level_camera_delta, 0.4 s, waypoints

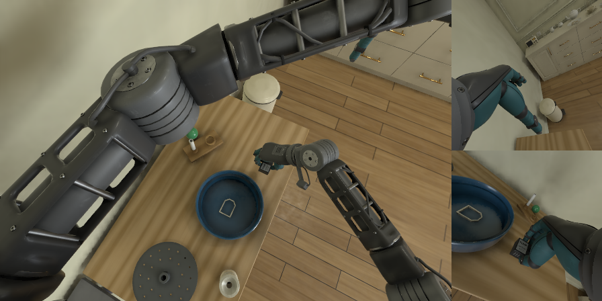R 142 732 233, 1 100 0, -89 1 46, 30, tips 15 25 124, 23 70 125, 6 70 125, -10 42 56. L 279 344 404, 4 98 18, -23 18 -96, 96, tips 15 12 123, 21 -106 124, 4 -106 125, -13 -107 122. Base. Camera 1615, 0 93 36, 100 0 0

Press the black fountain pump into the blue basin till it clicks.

R410500420500501501485t504530489i498484496m500485495r500500500 L500500500500500500500 B500500500
